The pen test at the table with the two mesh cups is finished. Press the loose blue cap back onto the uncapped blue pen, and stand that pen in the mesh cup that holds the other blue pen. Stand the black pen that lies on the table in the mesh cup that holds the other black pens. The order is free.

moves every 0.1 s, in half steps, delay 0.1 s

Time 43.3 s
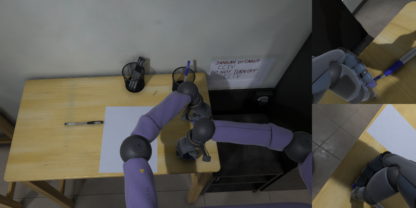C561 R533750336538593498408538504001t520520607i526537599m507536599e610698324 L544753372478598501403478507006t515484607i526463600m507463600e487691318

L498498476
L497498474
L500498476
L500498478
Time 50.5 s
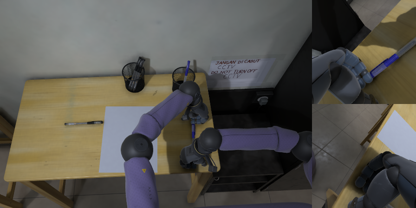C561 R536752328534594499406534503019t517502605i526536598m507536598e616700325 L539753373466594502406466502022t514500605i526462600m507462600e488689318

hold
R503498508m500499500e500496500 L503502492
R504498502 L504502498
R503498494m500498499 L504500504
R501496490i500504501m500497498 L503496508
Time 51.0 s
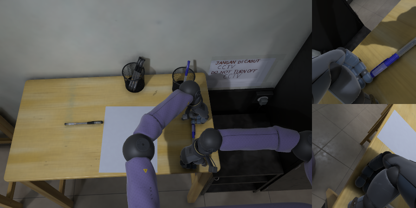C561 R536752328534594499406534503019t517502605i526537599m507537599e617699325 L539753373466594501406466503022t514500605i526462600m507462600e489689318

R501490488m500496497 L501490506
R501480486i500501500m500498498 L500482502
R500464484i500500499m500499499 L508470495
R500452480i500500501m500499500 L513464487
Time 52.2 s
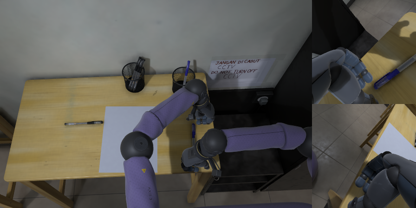C561 R536738321534594499406534503019t517502605i526536598m507536598e617692325 L543745369466594501406466503022t514500605i526462600m507462600e489684317

L510514479500502500500
L510524477
L506530479
L499528488
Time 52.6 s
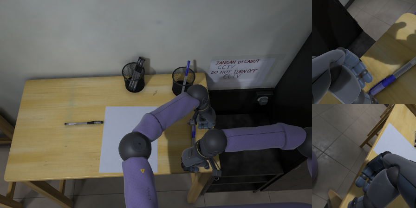C561 R536738321534594499406534503019t517502605i526536598m507536598e617692325 L545750365466594501406466504022t514500605i526462600m507462600e487684317

L491520495
L490512499
L492506499
hold
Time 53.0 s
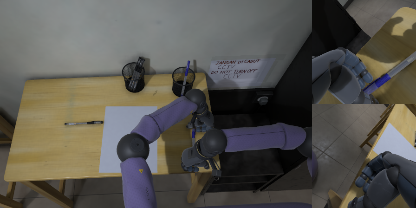C561 R536738321534594499406534503019t517502605i526536598m507536598e617692325 L544754364466594501406466504021t514500605i526463599m507463599e486687317

hold
hold
Lt502486501
Lt500489501
Lt501486500
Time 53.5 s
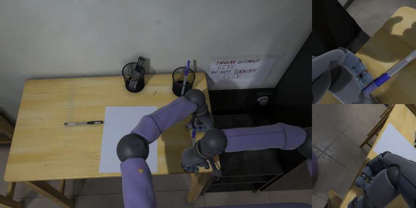C561 R536738321534594499406534503019t517502605i526536598m507536598e617692325 L543754364466594501406466504019t514498606i526463599m507463599e486687317

Lt501488499i500500501m500500501
Lt502487499
Lt501487498
Lt501486498
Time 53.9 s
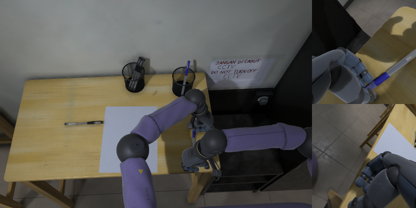C561 R536738321534594499406534503019t517502605i526536598m507536598e617692325 L543754364466594501406466504008t515486606i526463599m507463599e486687317

hold
hold
Lm500501499
L500500496
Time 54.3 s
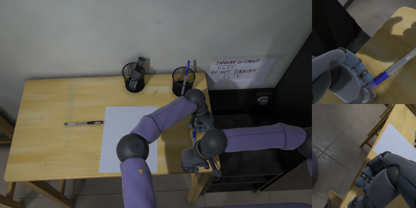C561 R536738321534594499406534503019t517502605i526536598m507536598e617692325 L543753364466594501406466504007t515485606i526462600m507462600e486687317

L500494496
L500482498
L502468498
L502458498t501491498
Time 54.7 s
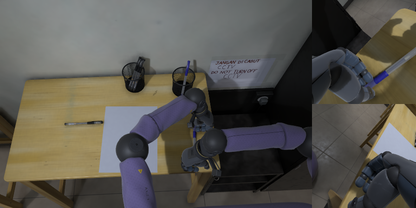C561 R536738321534594499406534503019t517502605i526536598m507536598e617692325 L543751365466594501406466504006t515482606i526461601m507461601e485686317

L502458496
L500468496i500502499m500502499
L500482498
L500494498500502500500
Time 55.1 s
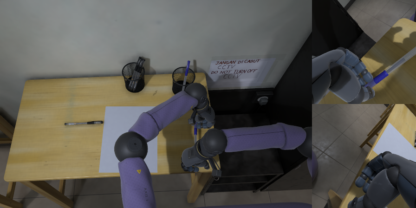C561 R536738321534594499406534503019t517502605i526536598m507536598e617692325 L543744364466594501406466504006t515482605i526461601m507461601e485682316

hold
hold
hold
R512490501502500504500t500505500i500532508m500531508 L499484506510502497500
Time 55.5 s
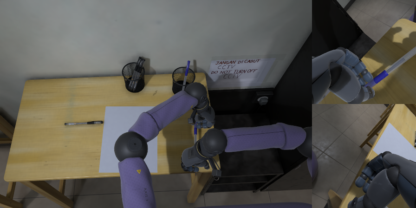C561 R536738321534594499406534503019t517502605i526536598m507536598e617692325 L543744364466594501406466505006t515481605i526460601m507460601e485682316

R527484505505500510500t500501500i500539509m500538509e539494506 L496468517517504494500e487484493
R539476510507498513500e559492506 L491454527525508491500e481478490
R546472513508498517500t500498500i500519501m500519501e569498503 L489448533531510489500
R550472513508498519500e576502500 L490442537535510488500
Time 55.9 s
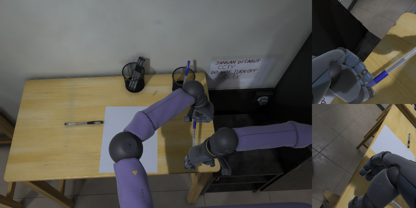C561 R541735323527596503404527504053t517504606i526572607m507572607e624690326 L542738370471594516405470504006t515481605i526460601m507460601e482678315

R551476511508498517500 L490442537535510488500
R553478509510498517500 L488442539533510489500
R553480509510498519500 L486440540533510489500
R553482507510498519500 L486440540535510490500
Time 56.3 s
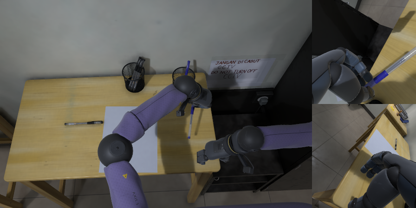C561 R552730326513599510401513504060t517502605i526577607m507577607e641690325 L540726379482589541403478505006t515481605i526460601m507460601e475675312

R555482506510498517500 L486438542535510490500
R555484504510498517500 L488440541535510490500
R553486505510498519500 L488442541535508490500
R553486505508498519500 L486442540535508490500
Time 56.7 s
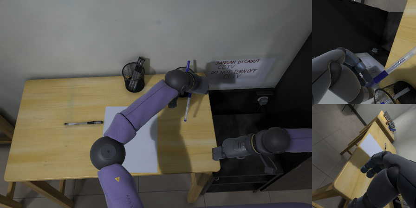C561 R563727328499598518400499503060t517502605i526578607m507578607e658694321 L537713389492577564402484508006t515481605i526460601m507460601e470674310

R553486505508498517500 L486442542535510490500
R543488504507498513500 L486442542535510490500
R530492501507500509500 L486446540533510491500
R514494499503500506500 L486446538533508491500
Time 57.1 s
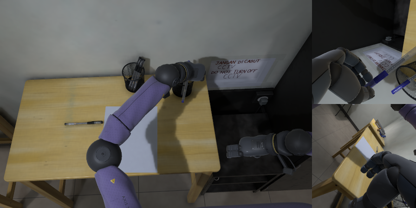C561 R573724329487596523401487501060t517502605i526578607m507578607e673698313 L535700399503558581401489511006t515481605i526460601m507460601e468676309

L488448537535508490500
R500498500 L490450537535508490500
L490456541535508490500
L495472547529508493500
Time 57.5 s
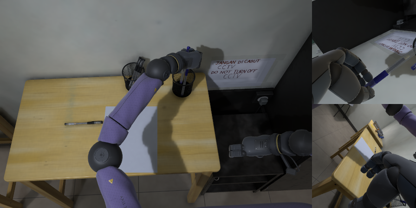C561 R574724330486596524401485501060t517502605i526578607m507578607e675698311 L533689409512536593401493515006t515481605i526460601m507460601e467682310

L497492551520504496500
L504506540512502497500
L505510526
L501506510
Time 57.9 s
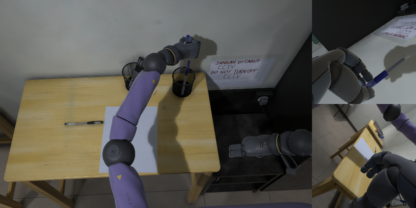C561 R574724330486596524401485501060t517502605i526578607m507578607e675698311 L533688419516523596402495518006t515481605i526460601m507460601e475689315

hold
hold
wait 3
L501496494
R498498498
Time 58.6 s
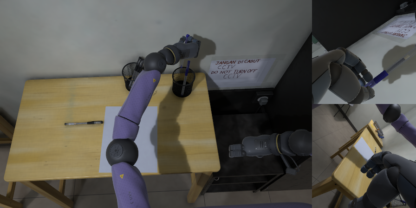C561 R574724330486596524401485501060t517502605i526578607m507578607e675698311 L533689420516523596402495518006t515481605i526460601m507460601e478690315

hold
hold
hold
L499510492
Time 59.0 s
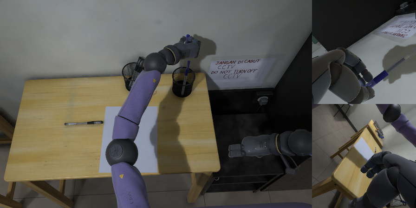C561 R574724330486596524401485501060t517502605i526578607m507578607e675698311 L533688420516523596402495518006t515481605i526460601m507460601e478689315

L501524490
L499538488
L499546486
L496554484
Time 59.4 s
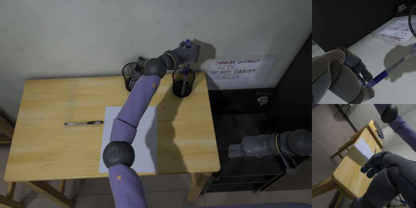C561 R574724330486596524401485501060t517502605i526578607m507578607e675698311 L533695418516523596402495518006t515481605i526460601m507460601e475692315

L494558483
L494558481
L494556479
L494554481
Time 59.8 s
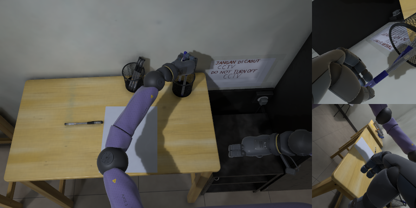C561 R574724330486596524401485501060t517502605i526578607m507578607e675698311 L532708415516523596402495518006t515481605i526460601m507460601e470700312

L494550483
L495540488
L499530492
L499520494
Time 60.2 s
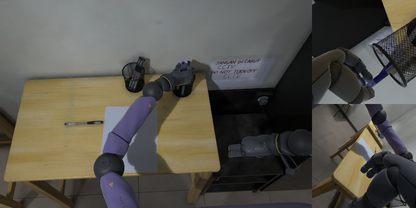C561 R574724330486596524401485501060t517502605i526578607m507578607e675698311 L531718413516522596402495518006t515481605i526460601m507460601e466706310

L500512496
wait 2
L502498496
hold
Lt499507500i500503497m500504497
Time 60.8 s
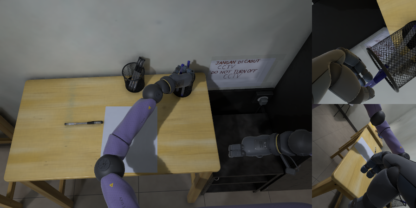C561 R574724330486596524401485501060t517502605i526578607m507578607e675698311 L530721412516522596402495518006t515481605i526460601m507460601e466709310

Lt499511500i500505497m500506496
Lt499511500i500506496m500506496
Lt499508499i500504496m500505496
Lt499506500i500500499m500501499
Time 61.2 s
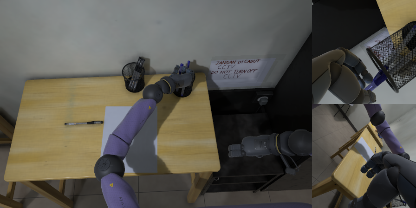C561 R574724330486596524401485501060t517502605i526578607m507578607e675698311 L531721412516523596402495518010t514490605i526465598m507465598e466709310

Lt500505500i500498501m500499501
Lt500505500i500497502m500498502
hold
hold
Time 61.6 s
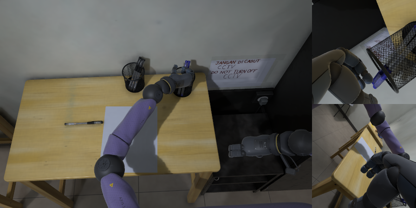C561 R574724330486596524401485501060t517502605i526578607m507578607e675698311 L531721412516523596402495518016t513497605i526465597m507465597e466709310

hold
hold
L494488484
L489478469t500499500
R500496496 L481466456498500502500
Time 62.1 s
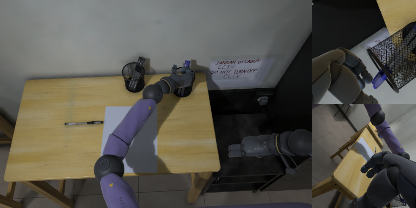C561 R574724330486596524401485501060t517502605i526578607m507578607e675698311 L530721411516523596402495518019t513498605i526464598m507464598e465708309

L477462448498502504500
L472472447493506513500
L469486453486512522500
L470496463483514528500
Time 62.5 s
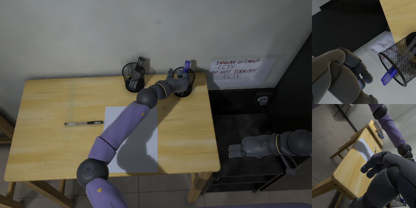C561 R574724329486596524401485501060t517502605i526578607m507578607e675698311 L525715402517526595402491520018t513497605i526464598m507464598e455700303

L473504471483516528500
L471506475483516528500
L467508475483516530500
L463508474483514530500
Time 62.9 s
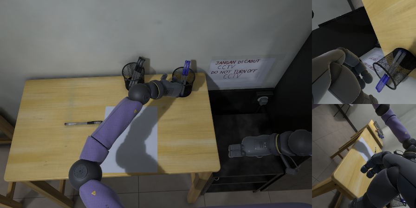C561 R574724330486596524401485501060t517502605i526578607m507578607e675698311 L519716395520541589409475532018t513497605i526464598m507464598e452694302

L461510472483516528500
L455510471483516528500
L449510471483516528500
L445510472483516528500
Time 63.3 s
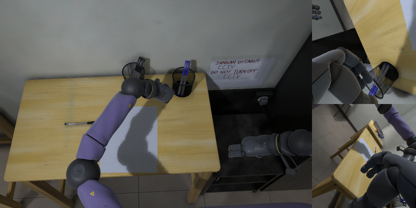C561 R574724330486596524401485501060t517502605i526578607m507578607e675698311 L510719389520556581421461547018t513497605i526464598m507464598e452690301

L443512470483516530500
L440514468483516530500
L436514466483516528500
L434514467483518528500
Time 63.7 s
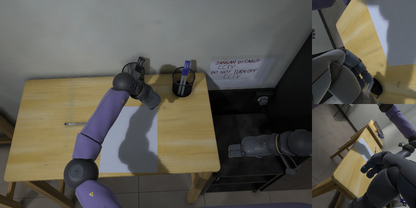C561 R574724329486596524401485501060t517502605i526578607m507578607e675698311 L497723383516569571437452561018t513497605i526464598m507464598e451687300

L432514465485518530500e500484498
L432514465485516530500
L428514465483516530500
L424514466483516528500
